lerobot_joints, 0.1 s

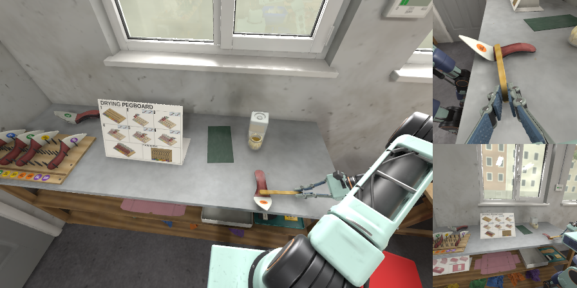R joints 44 69 -8 86 42 75 1, 387 -189 31, 5 78 -62, 98 8 18, 13. Torso joints 409. Base. Head 6 49. Camera -2 143 763, 66 7 -75, 10 -99 0
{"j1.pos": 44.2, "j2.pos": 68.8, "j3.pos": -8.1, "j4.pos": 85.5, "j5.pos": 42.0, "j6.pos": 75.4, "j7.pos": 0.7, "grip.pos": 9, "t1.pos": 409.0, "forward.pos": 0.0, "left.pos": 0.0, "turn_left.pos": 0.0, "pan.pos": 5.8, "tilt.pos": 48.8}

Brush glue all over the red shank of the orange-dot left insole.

{"j1.pos": 44.7, "j2.pos": 69.5, "j3.pos": -8.3, "j4.pos": 83.7, "j5.pos": 41.7, "j6.pos": 76.5, "j7.pos": 1.1, "grip.pos": 7, "t1.pos": 409.1, "forward.pos": 0.0, "left.pos": 0.0, "turn_left.pos": 0.0, "pan.pos": 5.6, "tilt.pos": 48.7}
